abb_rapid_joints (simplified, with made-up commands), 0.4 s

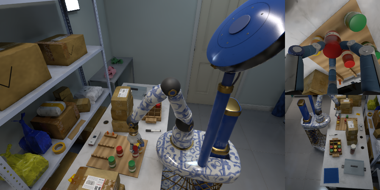R joints -50 18 -35 133 19 33 -20, 371 102 147, 1 0 -100, 94 34 1, 37, tips 0 -26 146, 23 13 146, -23 13 146. Torso joints 539. Base. Camera 145 749 1041, 20 -81 -56, -98 -21 -3
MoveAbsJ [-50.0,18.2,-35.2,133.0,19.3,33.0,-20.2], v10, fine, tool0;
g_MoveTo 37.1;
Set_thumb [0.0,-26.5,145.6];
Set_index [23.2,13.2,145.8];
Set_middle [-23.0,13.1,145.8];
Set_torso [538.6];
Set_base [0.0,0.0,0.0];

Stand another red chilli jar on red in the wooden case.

MoveAbsJ [-44.1,11.8,-41.0,128.8,11.5,42.4,-24.9], v300, fine, tool0;
g_MoveTo 22.2;
Set_thumb [0.0,-12.2,140.2];
Set_index [5.4,3.0,137.5];
Set_middle [-4.7,2.3,136.9];
Set_base [-0.1,0.0,0.0];
